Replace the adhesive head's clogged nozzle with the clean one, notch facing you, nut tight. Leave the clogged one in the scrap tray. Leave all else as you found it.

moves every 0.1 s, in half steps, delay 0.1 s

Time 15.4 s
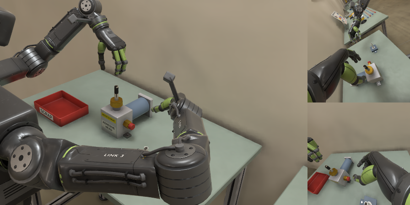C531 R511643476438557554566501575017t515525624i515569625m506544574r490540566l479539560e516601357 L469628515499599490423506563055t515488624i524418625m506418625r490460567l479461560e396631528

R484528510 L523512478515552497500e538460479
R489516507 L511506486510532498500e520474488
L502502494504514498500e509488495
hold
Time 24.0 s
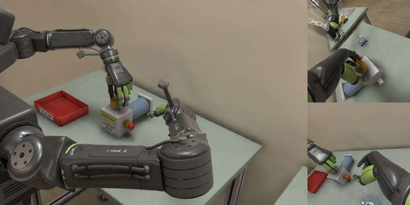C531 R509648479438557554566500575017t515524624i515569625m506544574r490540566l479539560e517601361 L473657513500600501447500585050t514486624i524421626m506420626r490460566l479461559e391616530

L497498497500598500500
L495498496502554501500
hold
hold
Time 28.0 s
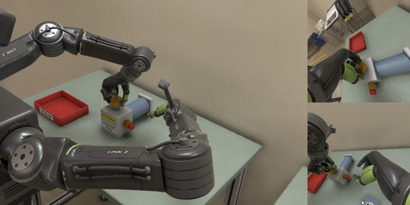C531 R509649478438557554566500575017t515524624i515569625m506544574r490540566l479539560e517601361 L473657511500600500590500457037t514479624i524427626m506427626r490457556l478458551e423598502

hold
Lt506478494i498511497
L497498500500504500500t503487497i499506499m500506498
L496498499500508500500t500498500i500501500m500501500
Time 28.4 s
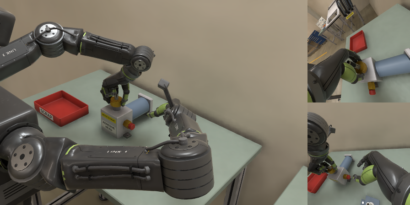C531 R509648478438557554566500575017t515524624i515569625m506544574r490540566l479539560e517601361 L473657511500600500591500459037t514479624i524427625m506427626r490457556l478458551e423599501

L496498499499528502500t499502500i500498500m500498500e494502511
L496498499496570502500t499503500i500496500m500496500e475512539
L497498500497602500500t500506500i500493500m500493500r500501501l500501501e456482544
L496498502500614500500i500496500r500501502l500500503e445446532
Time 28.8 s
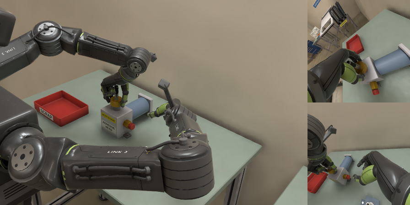C531 R509649478438557554566500575017t515524624i515569625m506544574r490540566l479539560e517601361 L473657511499600499577500436042t514482624i524425625m506425626r490457556l478458551e420599506

L494496501500614500500t501503500i499498500m500497500r500500505l501502505
L494496501499614502500t501500500r500501504l500501503
L496498502499614502500r500501506l501502505
L497498503500614500500r500501505
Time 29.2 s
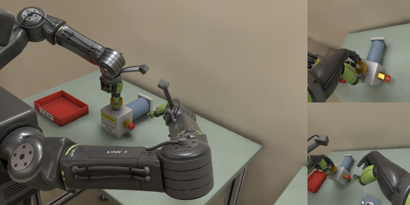C531 R509648478438557554566500575017t515524624i515569625m506544574r490540566l479539560e517601361 L473657512499600500502500400051t514486624i524420626m506420626r490458560l478460555e406591515

L497498503498614499500r500501504e410516556
L497498500497612500500r500500502l500500501
L497498500499606502500r500500501l500500501
L499498502500594500500e443534531
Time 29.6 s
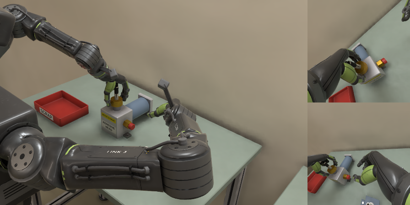C531 R509648479438557554566500575017t515524624i515569625m506544574r490540566l479539560e517602361 L473657512499600500425499434051t515486624i523420626m506420626r490460565l479461559e387594526

L500498503498584499500
L500500503497578500500
L500500503497576500500e489538514
L499498502497574500500
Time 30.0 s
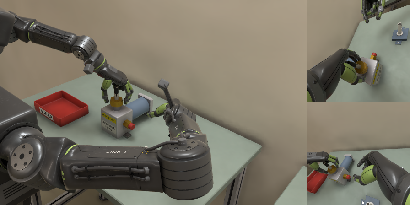C531 R509648478438557554566500575017t515524624i515569625m506544574r490540566l479539560e517602361 L473657512499600501400499494051t515486624i523420626m506420626r490460566l479461560e377601532

L498498499498576499500
L498500499500582500500e531544500
L498498499500586500500
L498496499500596500500
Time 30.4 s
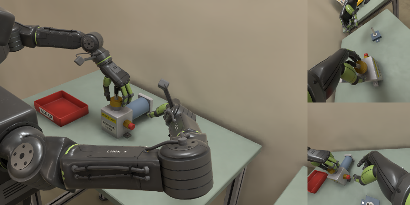C531 R509648478438557554566500575017t515524624i515569625m506544574r490540566l479539560e517602361 L473657513500600501413499550051t515486624i523420626m506420626r490460566l479461560e380610533

L498498499499606502500
L500500497499614502500e612512449
L498500496500616500500
L497498497500586500500
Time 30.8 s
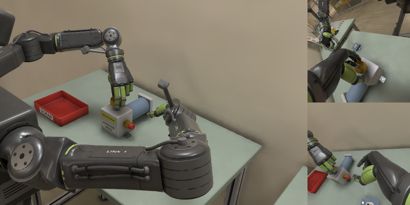C531 R509648479438557554566500575017t515524624i515569625m506544574r490540566l479539560e517601361 L473657513500600500473500596051t515486624i523420626m506420626r490460566l479461560e398617527

L496498499502538501500
hold
hold
hold
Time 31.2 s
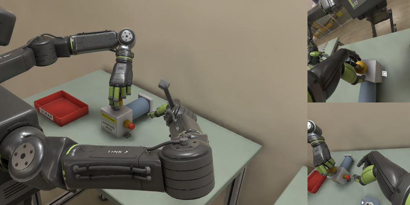C531 R509648478438557554566500575017t515524624i515569625m506544574r490540566l479539560e517601361 L474657512501600499512501599051t515486624i523420626m506420626r490460566l479461560e409616520

L498498499
hold
L498498499
hold
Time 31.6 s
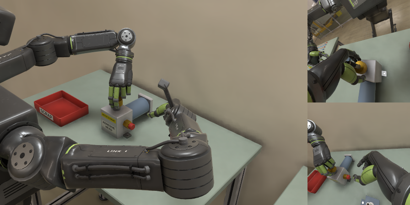C531 R509649478438557554566500575017t515524624i515569625m506544574r490540566l479539560e517601361 L474657512500600500511500599051t515486624i523420626m506420626r490460566l479461560e409616520

hold
Lt500493500i500507500m501506500
L497498497t500490500i500511500
L497498497500498500500t500495500i500505500m500506500
L497498500500494500500t500501500i500499500m500506500
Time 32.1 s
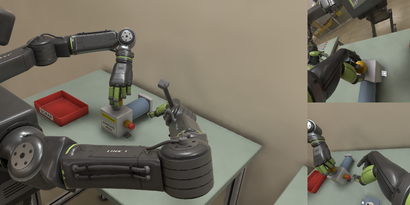C531 R509648478438557554566500575017t515524624i515569625m506544574r490540566l479539560e517601361 L474657512500600500511500599041t515481625i524425626m507425626r490460566l479461560e410616520

L497500500500486500500t501485497i499509498m500507498r500500499l500500499
L497500500501474498500t503468491i498518496m499514495r500500497l501500497
L497498503501440498500t505457483i498524493m499520491e443498538
L497498503501406498500t505459484i498522494r500500497l501499497
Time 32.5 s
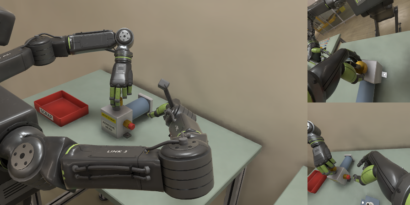C531 R509648478438557554566500575017t515524624i515569625m506544574r490540566l479539560e517601361 L474657512500600500500500600037t514480624i524427625m506428625r490460565l479461558e406617522

L495498503501390498500t505461485i497523494m499519493r500500497l501500497e398490551
L496498502500388497500t504464487i497521494m499517494l500500498e401472538
L496498502500396497500t504469490i497518496m500515495r500500497l500500498
L494498501500408497500t503474492i497516496m501511496l500500498e444446508
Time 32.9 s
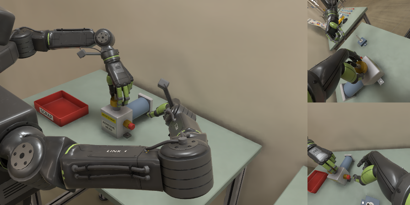C531 R509648479438557554566500575017t515524624i515569625m506544574r490540566l479539560e517601361 L474657512500600501431499573035t514478624i525427626m505429625r490460561l479461555e386613532

L496498499501416498500t503480495i497513497m501508497r500499497l500499498
L496498499500420500500t503483496i498511498m500507498l500499498
L496498499500424500500t503483496e494436482
L496498499501424498500t503481496i498512498m500508498r499499499l500499499
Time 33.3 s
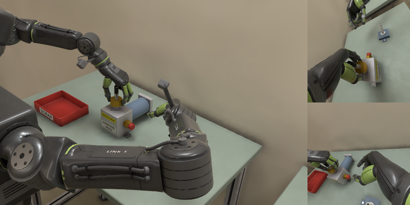C531 R509648478438557554566500575017t515524624i515569625m506544574r490540566l479539560e517602361 L473657512499600501401499516037t514479624i524427626m506428625r490459558l479460552e377601532

L496498499501422498500t503477494i498514497m500510497e520474485
L497498497500420500500t504473492i497516496m500512496r499499499l500499499e531514497
L498498499498414499500i497517496r500499499
L498498499500400500500
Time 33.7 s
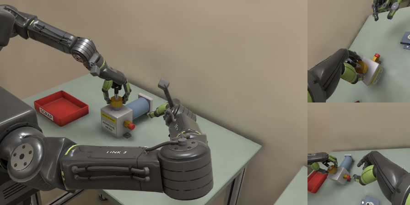C531 R509648478438557554566500575017t515524624i515569625m506544574r490540566l479539560e517602361 L473657512499600500409500459036t514479624i525427626m505428625r490458557l478459551e381595529

L500498497503390500500t504472492r500499499
L500498497503384500500
L500498497500384500500e594492440
L500498497500384500500t505474493i498515497m501510497e589492433
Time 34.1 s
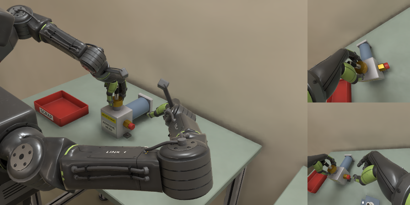C531 R509648478438557554566500575017t515524624i515569625m506544574r490540566l479539560e517602361 L473657512500600500464500407036t513479624i524428625m505429625r490457556l478458551e397592521

L500498497502384501500t506475494i498514497m501509497
L501498496500386500500
L501498496500386500500t507477495i498513497e566554458
L500500497500384500500t507479495i498513497m500509497e559532447
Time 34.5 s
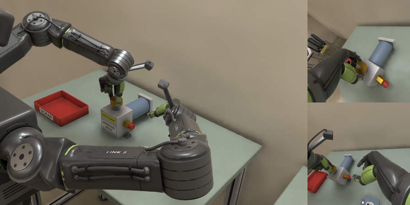C531 R509648478438557554566500575017t515524624i515569625m506544574r490540566l479539560e517602361 L473657511500600500547500412037t512479624i524427626m506428625r490457556l478458551e414594509

L500498497500406500500e544502443
L501498496500450500500
Lt507476494i497515496m501510497
L500498500t506474493i497517496m501512497
